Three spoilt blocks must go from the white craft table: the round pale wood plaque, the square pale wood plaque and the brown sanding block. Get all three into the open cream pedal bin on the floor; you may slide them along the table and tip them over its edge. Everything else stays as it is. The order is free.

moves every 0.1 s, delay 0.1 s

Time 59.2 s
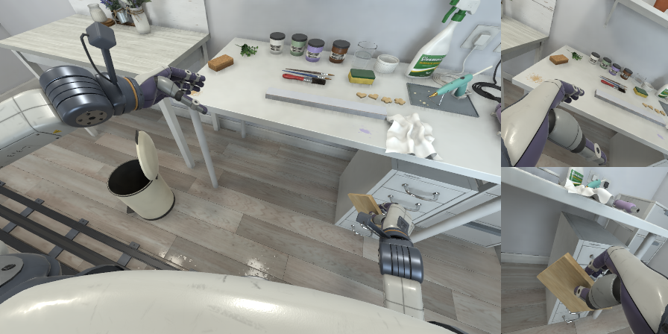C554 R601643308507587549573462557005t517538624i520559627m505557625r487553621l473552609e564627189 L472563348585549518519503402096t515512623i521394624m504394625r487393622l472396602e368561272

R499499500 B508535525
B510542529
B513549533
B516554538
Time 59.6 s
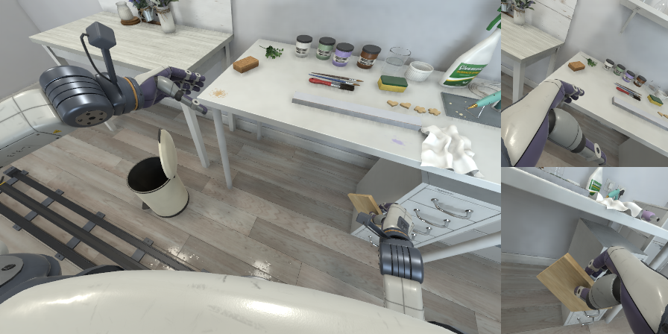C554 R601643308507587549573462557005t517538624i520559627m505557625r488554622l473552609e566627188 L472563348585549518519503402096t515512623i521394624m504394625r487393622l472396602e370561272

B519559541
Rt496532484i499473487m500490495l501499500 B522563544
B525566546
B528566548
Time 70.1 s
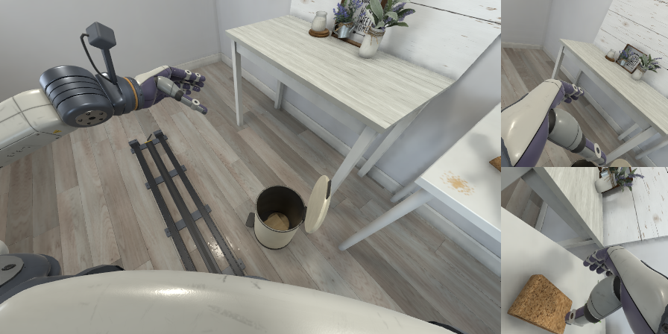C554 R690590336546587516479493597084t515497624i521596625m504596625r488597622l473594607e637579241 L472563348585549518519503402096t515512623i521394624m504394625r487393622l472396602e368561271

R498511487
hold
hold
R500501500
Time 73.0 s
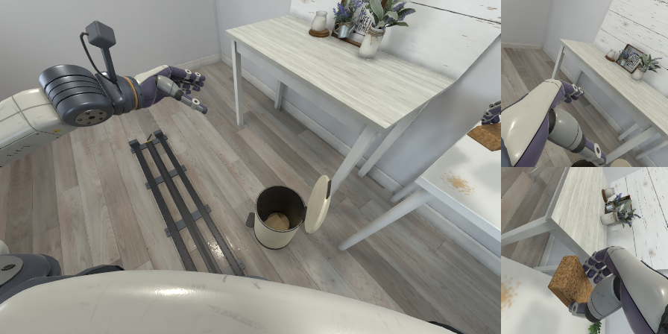C554 R647575331544588519469495595054t515512624i520582625m503579626r488573622l473575609e639577232 L472563348585549518519503402096t515512623i521394624m504394625r487393622l472396602e368561271

R434502511500496502500
R436509511500496502500e489515529
R437516511501496501500e486520529
R439522511501496501500
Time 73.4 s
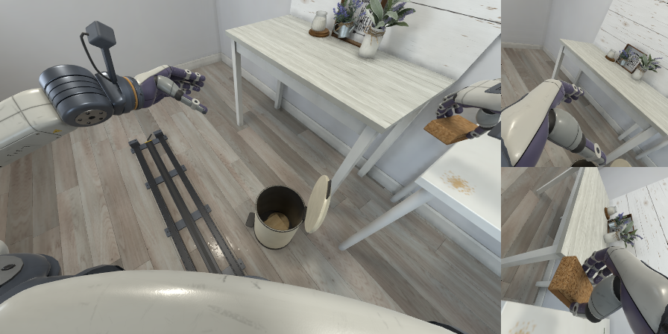C554 R621575335541589521464494593054t514512624i521582625m504579626r488573622l473575609e636580242 L472563348585549518519503402096t515512623i521394624m504394625r487393622l472396602e368561271

R442528510501496502500
R444534510501496502500t504536491
R447539510501497502500
R450542509501497502500
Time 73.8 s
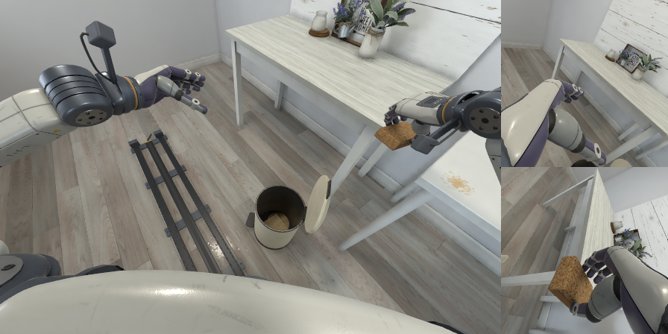C554 R597586340538589525460492591054t514512624i521582625m504579626r488573622l473575609e629589251 L472563348585549518519503402096t515512623i521394624m504394625r487393622l472396602e368561271

R453545508502496501500
R455548508502496501500
R457551507502497502500
R461552506502497502500
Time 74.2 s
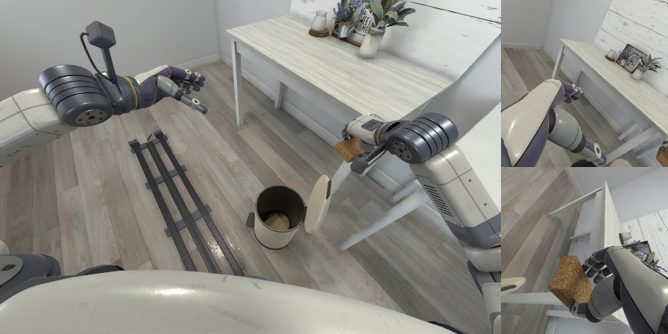C554 R577604343535589528456489589054t515512624i521582625m504579626r488573622l473575609e620601255 L472563348585549518519503402096t515512623i521394624m504394625r487393622l472396602e367561271

R463554505502497501500
R465555504502497501500
R467557504502497502500
R469558503503497502500
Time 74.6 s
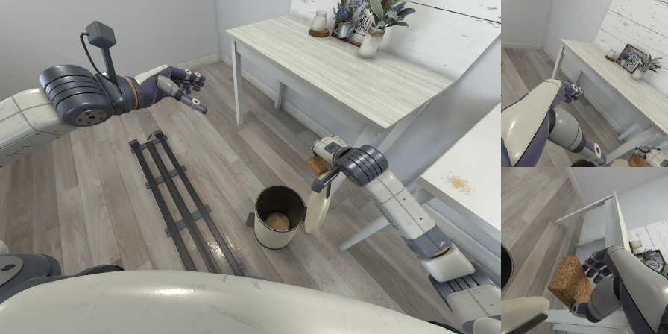C554 R561626346532589532453486587054t515512624i521582625m504579626r488573622l473575609e609613252 L472563348585549518519503402096t515512623i521394624m504394625r487393622l472396602e367561271

R471560502503497501500
R473560501503497501500
R475562501502497502500
R476563500503498502500
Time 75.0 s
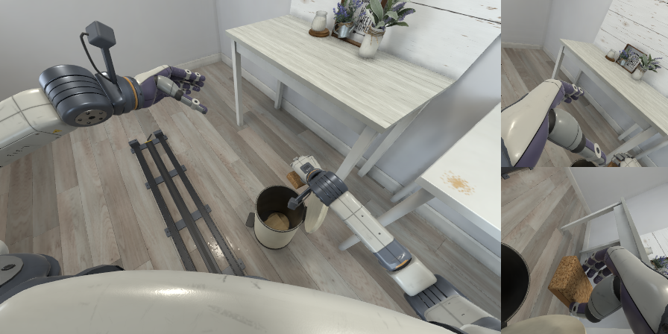C554 R549650347529589536449482584054t515512624i521582625m504579626r488573622l473575609e599622246 L472563348585549518519503402096t515512623i521394624m504394625r487393622l472396602e367561271

R478563499503498502500
R479563498503497502500
R481562498503497502500
R483562498504498502500
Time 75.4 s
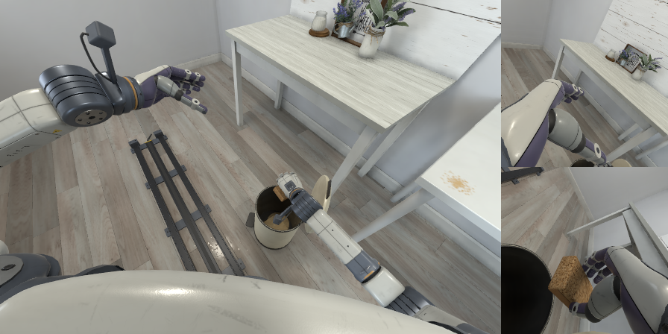C554 R539676347525588540447478582054t515512624i521582625m504579626r488573622l473575609e587628241 L472563348585549518519503402096t515512623i521394624m504394625r487393622l472396602e368561271

R486555498503498502500
R489546496502498501500
R494530498502499501500
R497514498
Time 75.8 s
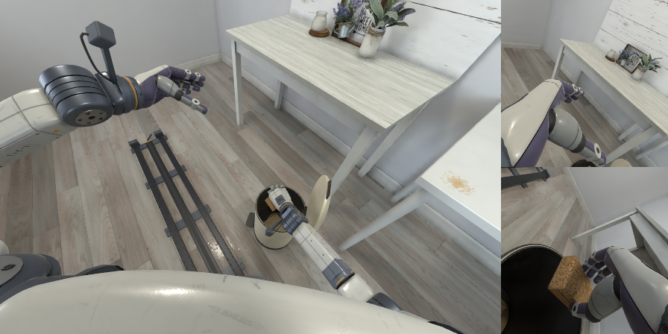C554 R532698346522587544445474579054t515512624i521582625m504579626r488573622l473575609e573633238 L472563348585549518519503402096t515512623i521394624m504394625r487393622l472396602e368561271

Rt504537491
hold
hold
hold
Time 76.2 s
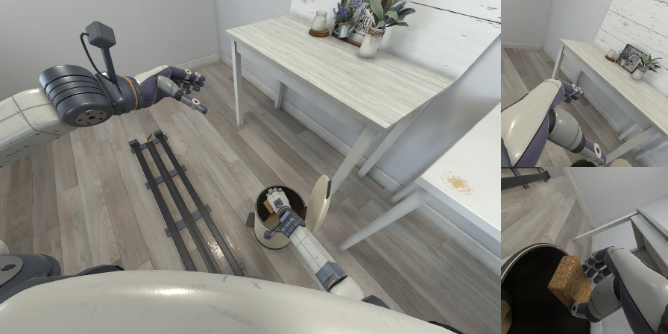C554 R531702345521587545445473579054t516512624i521582625m504579626r488573622l473575609e569634237 L472563348585549518519503402096t515512623i521394624m504394625r487393622l472396602e367561271

hold
R501512501t501519498i499488499m500493499
R501524501t499500500i500499500m500499500
R500525499t500498500i500502500m500502500r500502500l500502500
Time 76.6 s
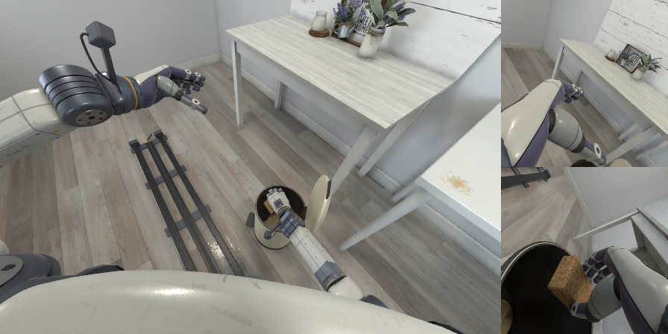C554 R532705346521587545445473579055t516511625i521583626m504579626r488573622l473575609e568634238 L472563348585549518519503402096t515512623i521394624m504394625r487393622l472396602e367561271

R499515499t500497500i500504500m500505500r500505500l500505500
Rt500490499i500510500m500511500r500514500l500512500
R500498500t500486499i500515499m500514499r500516500l500518497
R499484502500502500500t500491500i500507500r500515500
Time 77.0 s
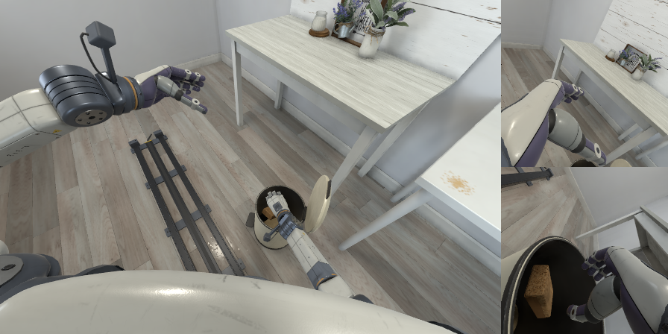C554 R532710346521587545445473579070t516504624i521591626m504587626r488583622l472585610e561634238 L472563348585549518519503402096t515512623i521394624m504394625r487393622l472396602e367561271

R497469505501504502500t500498500i499500500m500505499e518498497
R498453508502506504500i500497500m500501500e524497497
R504445509502507505500e526497498
R509440510502506505500
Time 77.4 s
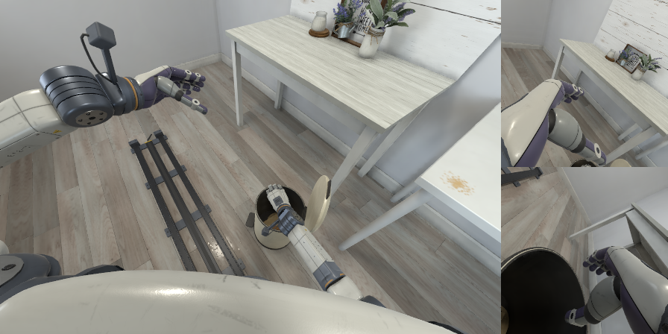C554 R531696348521587545451469581081t515499624i521594625m504595625r488594622l473595607e567634237 L472563348585549518519503402096t515512623i521394624m504394625r487393622l472396602e367561271

R513440509502505505500
R517440508502505506500
R519441507501505506500
R519441507501504506500
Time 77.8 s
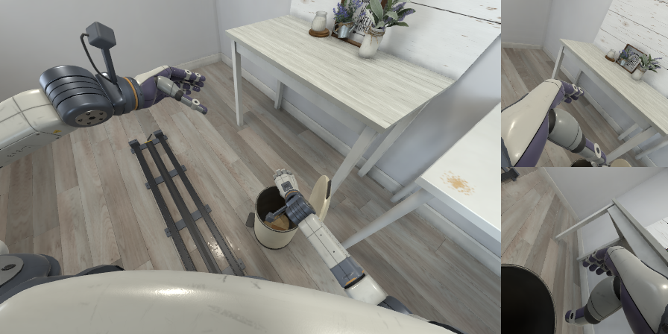C554 R538668351517587546461463584080t515499624i521594625m504595625r488595622l473595607e581631238 L472563348585549518519503402096t515512623i521394624m504394625r487393622l472396602e367561271

R516444507502503505500
R512453506502502504500
R507465504501501503500
R503481502
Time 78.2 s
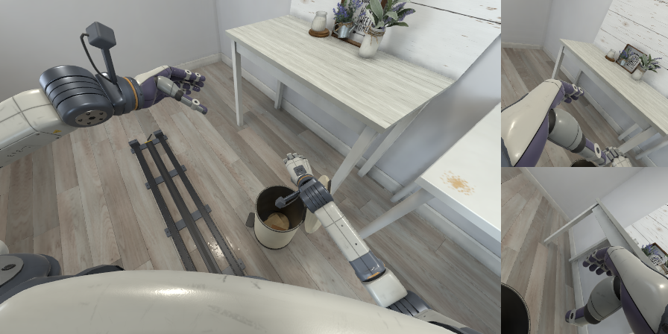C554 R542651353514587547465459585080t515499624i521594625m504595625r488595622l473595607e587629240 L472563348585549518519503402096t515512623i521394624m504394625r487393622l472396602e367561271

hold
hold
hold
hold
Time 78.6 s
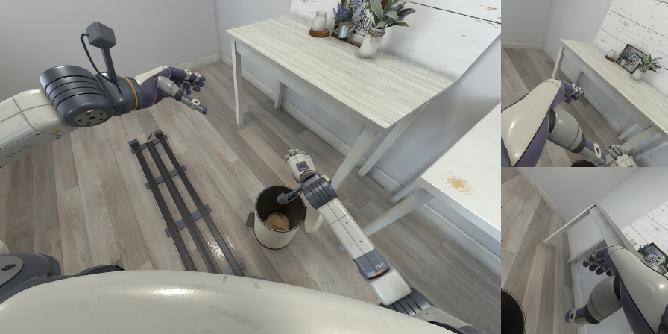C554 R543647354513587547466459585080t515499624i521594625m504595625r488595622l473595607e588628241 L472563348585549518519503402096t515512623i521394624m504394625r487393622l472396602e367561271

hold
R500500500
hold
hold
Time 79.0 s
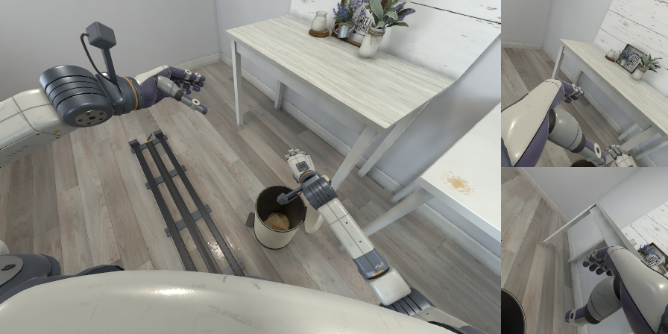C554 R543647354513587547466459585080t515499624i521594625m504595625r488595622l473595607e588628241 L472563348585549518519503402096t515512623i521394624m504394625r487393622l472396602e367561271

hold
hold
hold
hold
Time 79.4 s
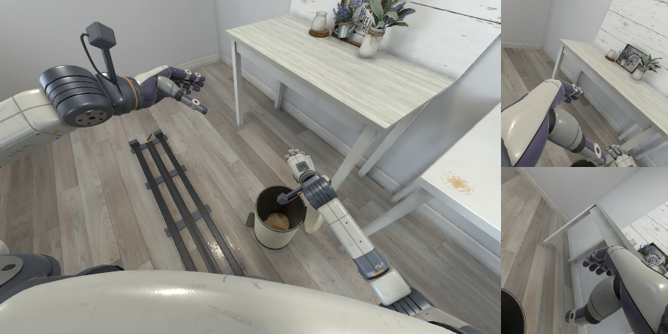C554 R543647354513587547466459585080t515499624i521594625m504595625r488595622l473595607e588628241 L472563348585549518519503402096t515512623i521394624m504394625r487393622l472396602e367561271

done
